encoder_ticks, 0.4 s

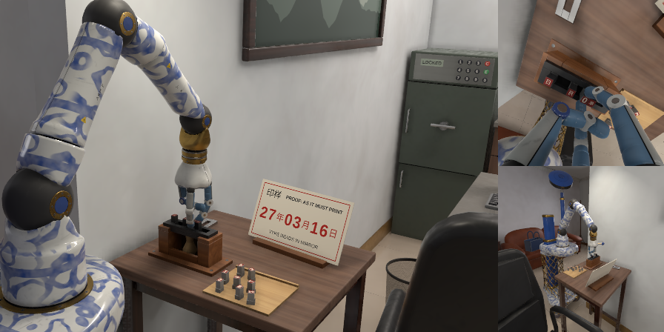R joints 2 27 -4 110 7 43 86, 494 -34 113, 2 5 -100, -13 -99 -5, 24, tips 0 29 102, 13 7 150, -13 8 150. Torso joints 532. Base. Camera -551 -672 608, 87 41 -28, 43 -90 3
2076,2357,1997,3300,2130,2533,3021,24,0,29,102,13,7,150,-13,8,150,532,0,0,2048

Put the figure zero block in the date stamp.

2076,2357,1998,3300,2130,2532,3021,28,0,29,102,17,10,150,-16,10,150,532,0,0,2048
